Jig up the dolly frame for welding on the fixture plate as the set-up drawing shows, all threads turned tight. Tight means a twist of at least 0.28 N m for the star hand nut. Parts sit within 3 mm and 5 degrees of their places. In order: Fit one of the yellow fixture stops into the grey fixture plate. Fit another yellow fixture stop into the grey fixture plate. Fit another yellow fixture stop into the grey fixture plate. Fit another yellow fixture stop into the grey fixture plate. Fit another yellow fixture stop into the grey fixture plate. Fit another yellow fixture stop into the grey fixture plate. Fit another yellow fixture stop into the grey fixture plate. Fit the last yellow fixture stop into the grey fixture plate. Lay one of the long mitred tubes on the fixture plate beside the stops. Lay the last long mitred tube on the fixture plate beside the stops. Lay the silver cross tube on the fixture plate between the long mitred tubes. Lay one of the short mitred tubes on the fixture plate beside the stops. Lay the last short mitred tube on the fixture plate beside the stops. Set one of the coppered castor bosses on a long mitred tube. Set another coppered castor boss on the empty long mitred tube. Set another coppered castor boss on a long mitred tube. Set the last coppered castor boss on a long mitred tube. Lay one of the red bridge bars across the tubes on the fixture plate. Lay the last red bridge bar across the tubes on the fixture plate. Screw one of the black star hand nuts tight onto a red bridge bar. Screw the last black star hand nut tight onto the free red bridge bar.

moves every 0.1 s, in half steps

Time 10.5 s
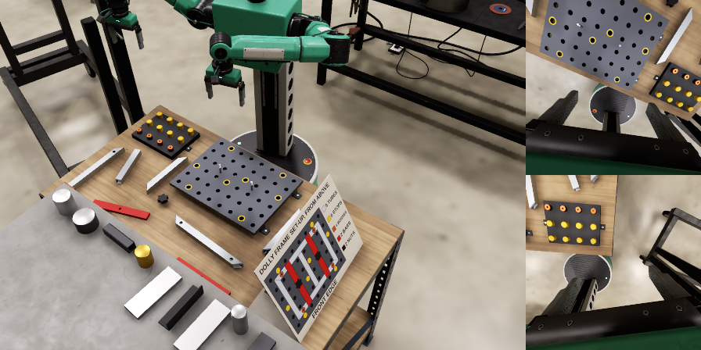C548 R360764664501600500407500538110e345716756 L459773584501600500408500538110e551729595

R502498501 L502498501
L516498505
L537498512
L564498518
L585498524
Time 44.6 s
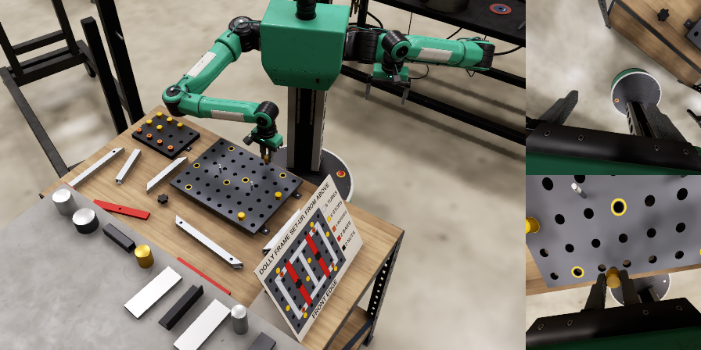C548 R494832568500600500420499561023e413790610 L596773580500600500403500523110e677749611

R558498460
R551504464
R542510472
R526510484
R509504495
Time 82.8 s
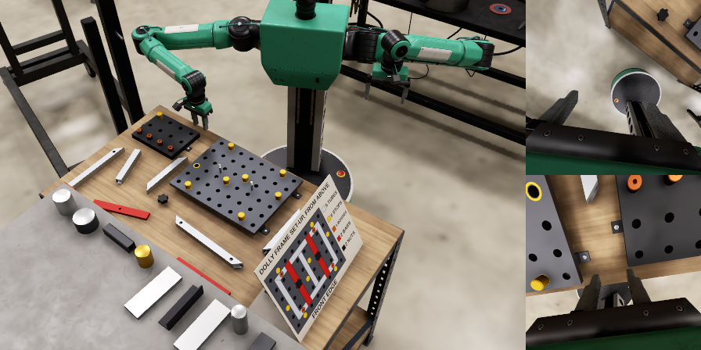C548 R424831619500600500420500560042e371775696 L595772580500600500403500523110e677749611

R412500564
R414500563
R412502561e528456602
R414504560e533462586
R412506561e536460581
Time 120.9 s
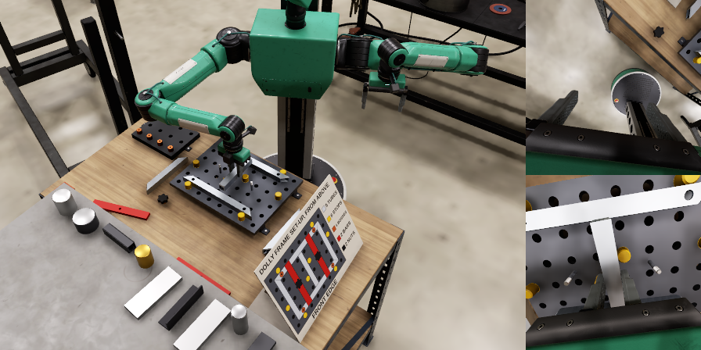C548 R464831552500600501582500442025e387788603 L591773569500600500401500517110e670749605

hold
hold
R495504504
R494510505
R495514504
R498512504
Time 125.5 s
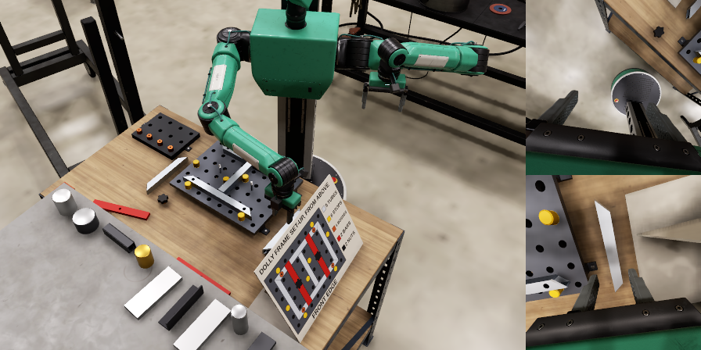C548 R505828496500600500579500439048e448779571 L591773569500600500401500517110e670749605

R514574524
R510572515500498497500
R505562509
R499550506500500500500
R500540503
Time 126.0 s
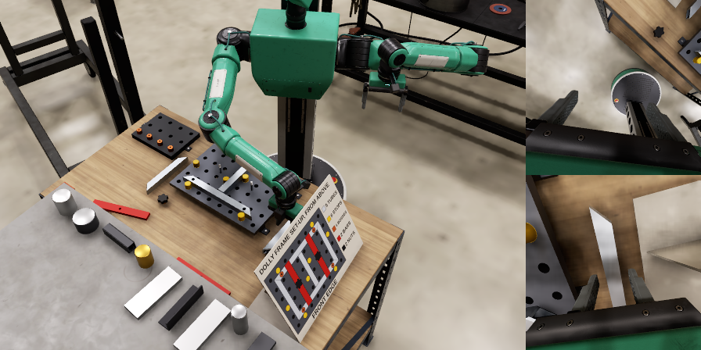C548 R507846500500600500579500439048e448789572 L591773569500600500401500517110e670749605

R500532503
R498516501
R497504503
hold
hold
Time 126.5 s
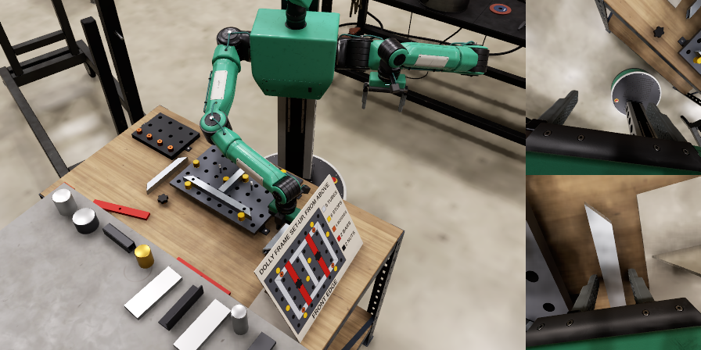C548 R507851500500600500579500439048e449791573 L591773569500600500401500517110e670749605

R500498503500500500460
R500498503500500500460
R500498503500500500460
R498496501500500500475
R497494503
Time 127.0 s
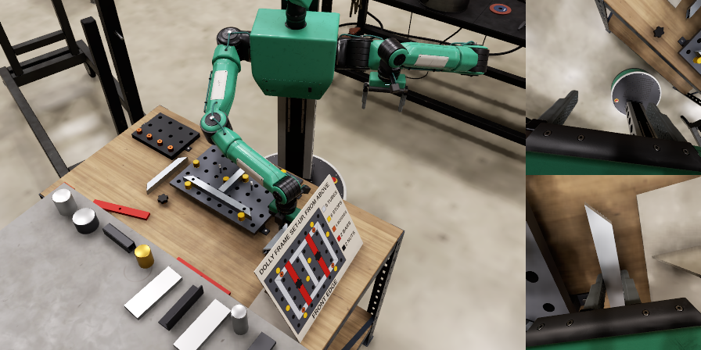C548 R507851500500600500579500439025e449791573 L591773569500600500401500517110e670749605

R498474504
R495446507
R487420516
R474406529
R457414545
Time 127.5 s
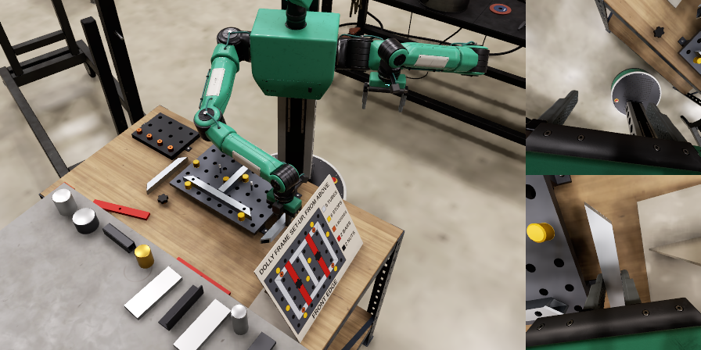C548 R505837502500600500579500439025e442785572 L591773569500600500401500517110e670749605

R443430559
R431452571
R428468576
R426484580
R425492582
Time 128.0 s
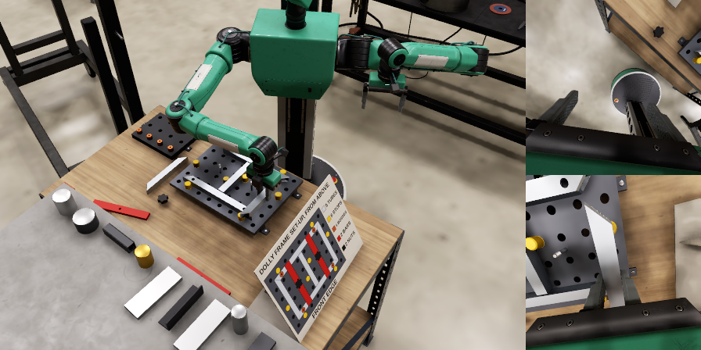C548 R488825520500600499579500439025e417782580 L591773569500600500401500517110e670749605

R423496583
R425496582
R425498582
R423498580502498499500
R422498581
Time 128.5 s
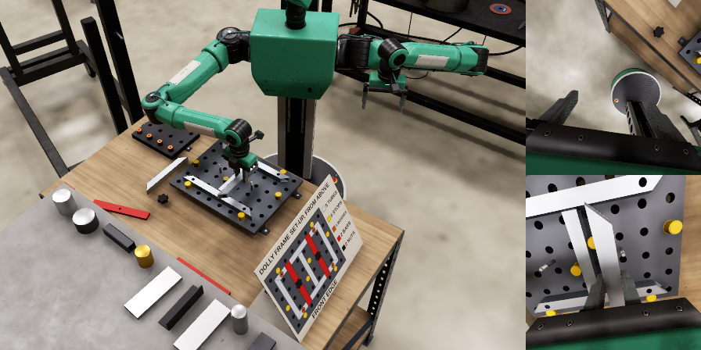C548 R467825541500600499580500439025e393785596 L591773569500600500401500517110e670749606

R425498582
R425500582
R423498580
R425498579503500500500
R428500579
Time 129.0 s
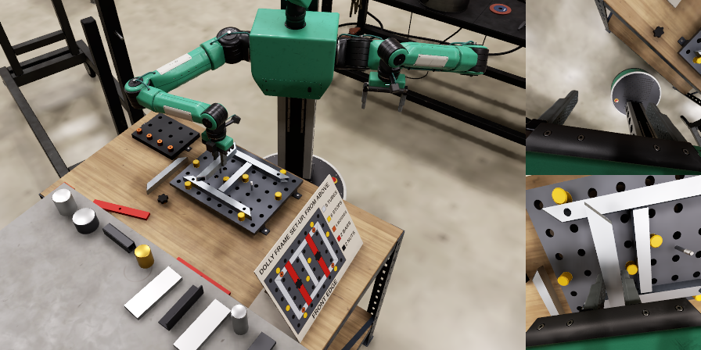C548 R447825562500600500580500440025e375784619 L591772569500600500401500517110e670749605

R433508573
R439518567
R458530547
R479532525
R492520509
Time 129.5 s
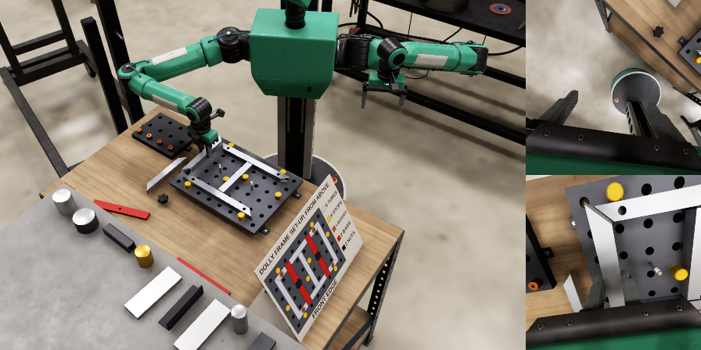C548 R434832576500600501580500440025e366784638 L591772570500600500401500517110e670749605

hold
hold
hold
hold
R501496502
hold
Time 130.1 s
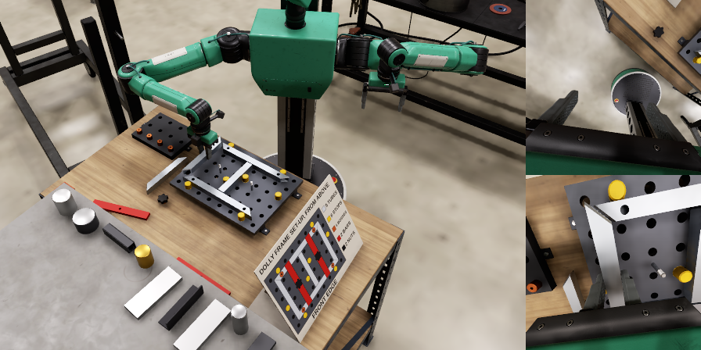C548 R434833577500600501580500440025e365784639 L591772569500600500401500517110e670749605

R503496500
hold
hold
hold
R500504500
R499510498
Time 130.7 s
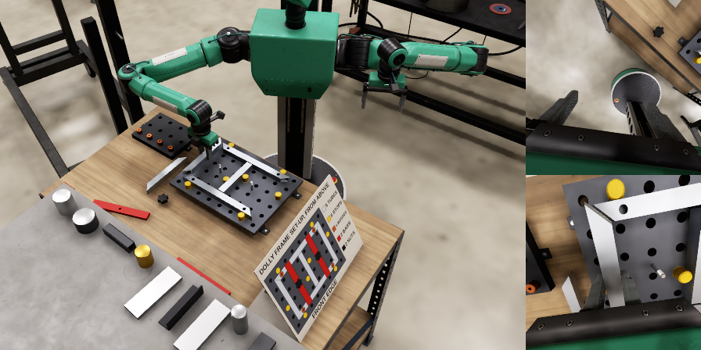C548 R434834576500600501580500440025e366785638 L591772569500600500401500517110e670749605

R500512500
R501510502
R501514502
R500516503
R500518503
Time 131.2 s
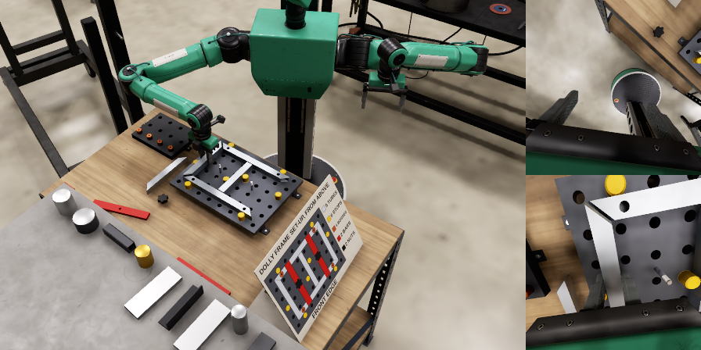C548 R434839576500600501580500440025e366786639 L591772569500600500401500517110e670749605

R500516503
R501510502
hold
hold
hold
R500502503500500500513
